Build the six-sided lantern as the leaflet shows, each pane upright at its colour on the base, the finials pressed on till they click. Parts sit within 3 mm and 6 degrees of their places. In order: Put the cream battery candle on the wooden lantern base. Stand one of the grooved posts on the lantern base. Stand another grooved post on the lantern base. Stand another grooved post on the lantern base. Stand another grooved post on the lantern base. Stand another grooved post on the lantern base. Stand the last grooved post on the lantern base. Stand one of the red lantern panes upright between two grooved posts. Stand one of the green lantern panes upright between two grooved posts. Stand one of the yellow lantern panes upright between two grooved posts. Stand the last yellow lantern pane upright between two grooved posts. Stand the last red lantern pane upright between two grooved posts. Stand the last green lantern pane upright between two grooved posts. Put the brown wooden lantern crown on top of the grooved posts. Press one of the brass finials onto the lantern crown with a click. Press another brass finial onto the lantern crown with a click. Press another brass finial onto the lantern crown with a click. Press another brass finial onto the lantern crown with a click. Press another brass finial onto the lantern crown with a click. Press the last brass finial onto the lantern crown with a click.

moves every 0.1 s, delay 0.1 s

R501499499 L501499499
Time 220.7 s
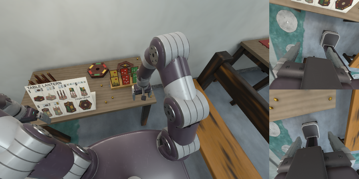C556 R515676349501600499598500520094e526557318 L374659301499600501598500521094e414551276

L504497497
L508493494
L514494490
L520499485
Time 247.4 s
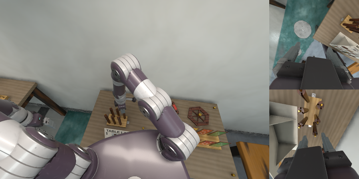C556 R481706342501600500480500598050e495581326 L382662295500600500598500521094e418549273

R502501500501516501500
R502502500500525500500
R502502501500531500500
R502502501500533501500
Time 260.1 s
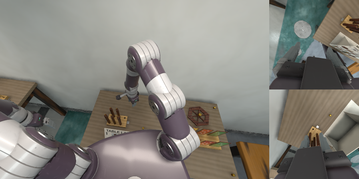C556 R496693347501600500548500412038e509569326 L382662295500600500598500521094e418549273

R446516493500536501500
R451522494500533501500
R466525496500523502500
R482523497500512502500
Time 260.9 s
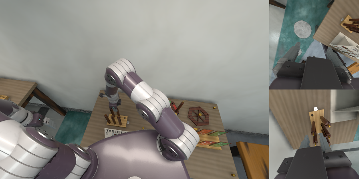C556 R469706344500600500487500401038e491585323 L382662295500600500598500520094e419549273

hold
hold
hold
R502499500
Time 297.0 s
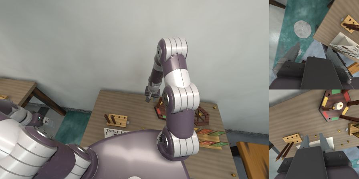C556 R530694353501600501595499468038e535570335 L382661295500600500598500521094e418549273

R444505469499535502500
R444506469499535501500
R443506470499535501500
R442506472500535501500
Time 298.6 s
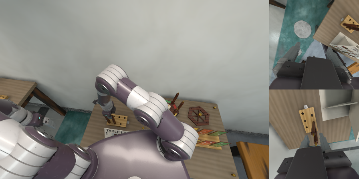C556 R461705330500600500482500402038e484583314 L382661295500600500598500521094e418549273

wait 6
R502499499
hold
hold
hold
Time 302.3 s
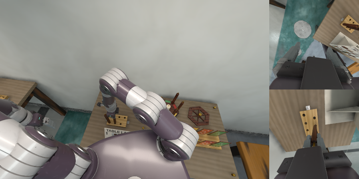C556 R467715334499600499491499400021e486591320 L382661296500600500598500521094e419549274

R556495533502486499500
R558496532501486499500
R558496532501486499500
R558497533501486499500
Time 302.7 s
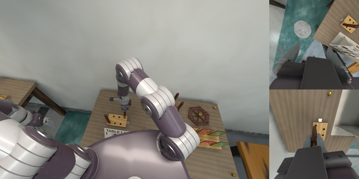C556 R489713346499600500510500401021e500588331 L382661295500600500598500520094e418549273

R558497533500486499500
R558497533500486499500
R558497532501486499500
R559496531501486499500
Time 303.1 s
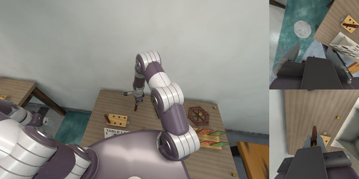C556 R512712360499600499530500405021e520587341 L382661295500600500598500521094e418549273

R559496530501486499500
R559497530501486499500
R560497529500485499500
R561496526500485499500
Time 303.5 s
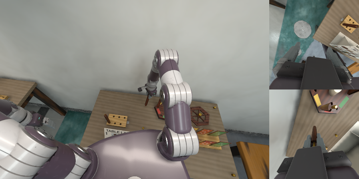C556 R536711373499600500549501413021e538589346 L382661295500600500598500521094e418549273

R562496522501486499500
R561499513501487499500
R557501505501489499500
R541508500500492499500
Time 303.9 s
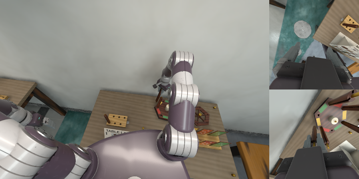C556 R561710382499600500566501425021e556593346 L382661295500600500598500521094e418549273

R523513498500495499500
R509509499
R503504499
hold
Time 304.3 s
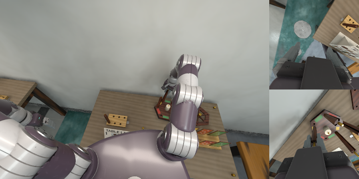C556 R572713383498600500572501431021e563597346 L382661295500600500598500521094e417549273

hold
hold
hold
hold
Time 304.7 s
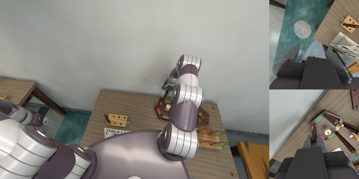C556 R573713383499600500572501431021e564597346 L382661295500600500598500521094e418549273

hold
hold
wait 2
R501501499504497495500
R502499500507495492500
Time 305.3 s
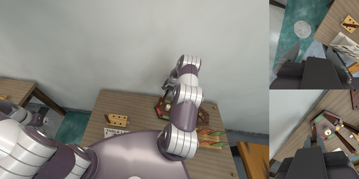C556 R573713383499600500572501431021e564597346 L382661295500600500598500521094e418549273

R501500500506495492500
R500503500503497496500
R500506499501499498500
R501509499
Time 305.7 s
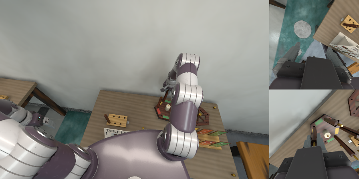C556 R573713383507599507576499435021e561595346 L382661295500600500598500521094e418549273

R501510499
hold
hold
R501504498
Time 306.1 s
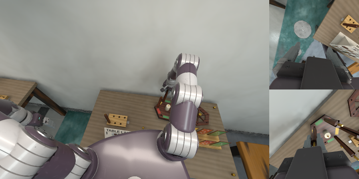C556 R573713384508599508576499435021e561595347 L382661296500600500598500521094e418549274

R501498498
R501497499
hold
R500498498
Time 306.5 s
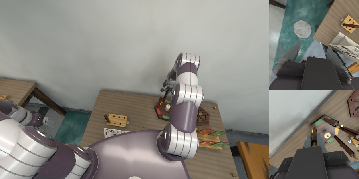C556 R573713383508599507576499435021e560594345 L382661295500600500598500521094e417549272

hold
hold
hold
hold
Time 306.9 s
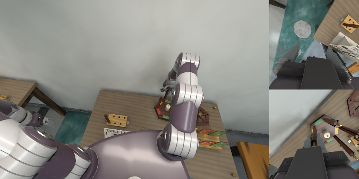C556 R573712383508599508576499435021e561594345 L382661295500600500598500521094e418549273

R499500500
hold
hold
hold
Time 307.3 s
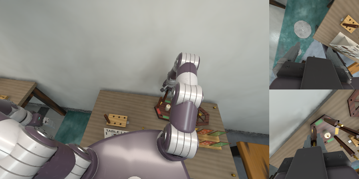C556 R573713383508599508576499435021e560594345 L382661295500600500598500521094e418549273

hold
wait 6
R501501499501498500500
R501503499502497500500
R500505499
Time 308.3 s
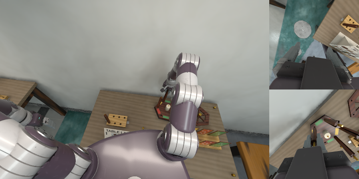C556 R573713383508599508578499437021e561594345 L382661295500600500598500521094e418549273

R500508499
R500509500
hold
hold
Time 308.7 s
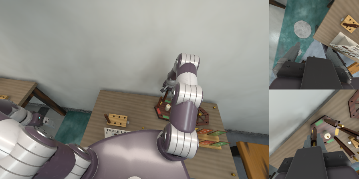C556 R573713384508599509578499437021e561595347 L382661296500600500598500521094e418549274

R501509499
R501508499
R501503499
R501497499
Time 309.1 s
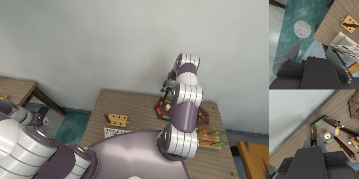C556 R573713384508599509578500438021e561595346 L382661296500600500598500521094e418549274

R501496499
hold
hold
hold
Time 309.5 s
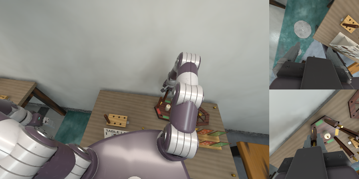C556 R573712383508599509578500437021e561593345 L382661295500600500598500520094e418549272

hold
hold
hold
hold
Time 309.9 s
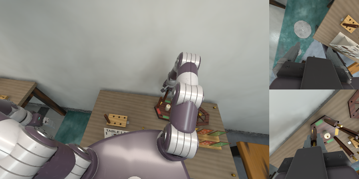C556 R573712383508599509578500437021e561593345 L382661295500600500598500521094e418549273

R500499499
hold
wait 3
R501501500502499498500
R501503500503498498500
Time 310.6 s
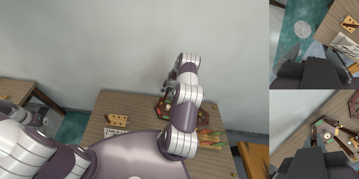C556 R573712383508599509578500437021e561593345 L382661295500600500598500521094e418549273

R500506500
R500507499501499499500
hold
R500501499500500500500
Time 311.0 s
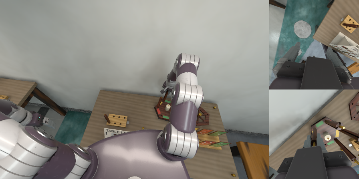C556 R573715383509599512579500439021e560595345 L382661295500600500598500521094e418549273

hold
hold
R500505499
R500511499
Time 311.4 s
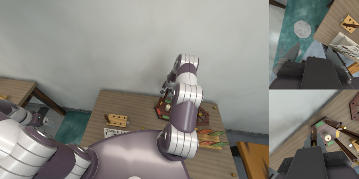C556 R573715383509599512579500439021e560596345 L382661295500600500598500521094e418549273

R500509499
R500503499
hold
hold
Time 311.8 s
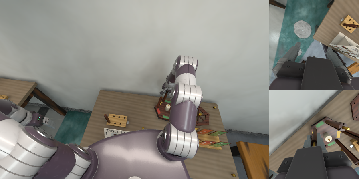C556 R573718383510599512579500439021e560599346 L382661295500600500598500521094e418549273

R501502499500500500513
hold
hold
hold
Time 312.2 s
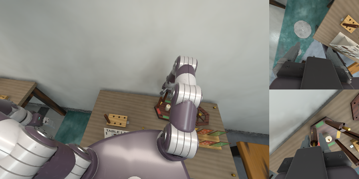C556 R573719383510599512579500439034e560599346 L382661295500600500598500521094e418549273

hold
hold
hold
R500499499
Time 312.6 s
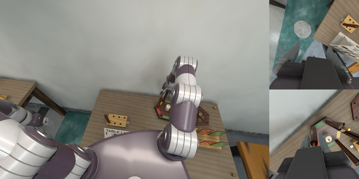C556 R573719383510599512579500439034e560599346 L382661295500600500598500521094e418549273

hold
R500497499500500500504
R500486499
R499474499
R496465496
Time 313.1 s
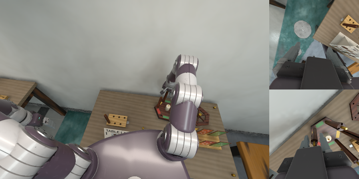C556 R573715383510599512579500439038e560597345 L382661295500600500598500521094e418549273

R490461494500499500500
R473466488499498501500
R456475481498496501500
R446484476497495501500
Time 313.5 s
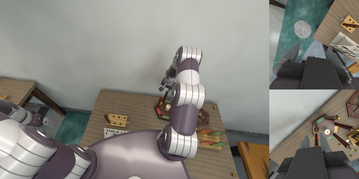C556 R565701380509599512581500441038e556583342 L382661295500600500598500521094e417549273

R442491475497495501500
R441495474497495501500
R441498474498495502500
R441499473498495502500
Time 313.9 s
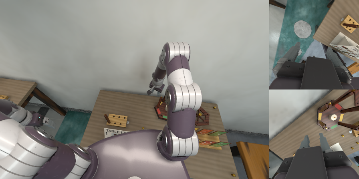C556 R542697371508599510585498447038e541576338 L382661295500600500598500521094e418549273

R441499473497495502500
R441499473497495502500
R441499473497495502500
R441499472498495502500
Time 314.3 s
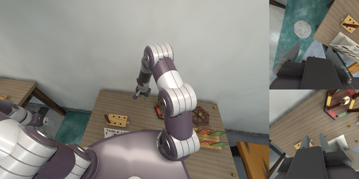C556 R517696360506600507588498453038e524574333 L382661295500600500598500521094e418549273

R441499473498495502500
R442499473497495502500
R442499473497495503500
R442499473497495503500
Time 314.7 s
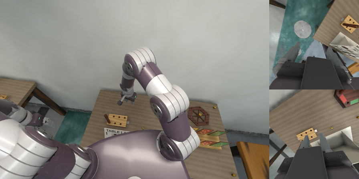C556 R492696350505600505591497460038e508574325 L382661295500600500598500521094e418549273

R442499474498495503500
R442501473498495502500
R442503474497495502500
R444510474497495502500
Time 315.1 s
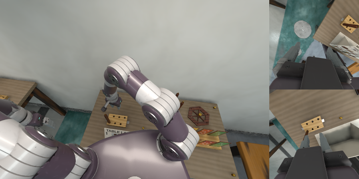C556 R468696340503600503594498466038e494577317 L382661295500600500598500521094e418549273

R449517477498495503500
R465522484
R482522491499498502500
R494514495
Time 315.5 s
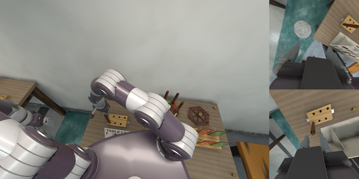C556 R450704333502600501596499471038e483586311 L382661295500600500598500521094e419549273

hold
hold
hold
hold
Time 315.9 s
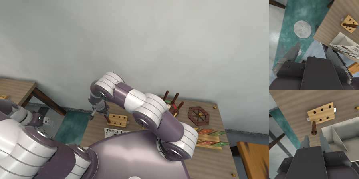C556 R449706332500600500596500472038e481590311 L382661295500600500598500521094e418549273

hold
hold
hold
hold
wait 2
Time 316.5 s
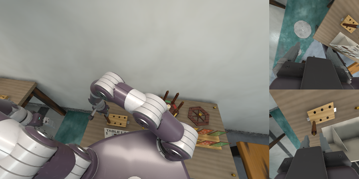C556 R449706332500600500596500472038e481590311 L382661295500600500598500521094e419549273

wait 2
R502510501500504500500
R503521502500507500500
R503529501500506500500
R501530500
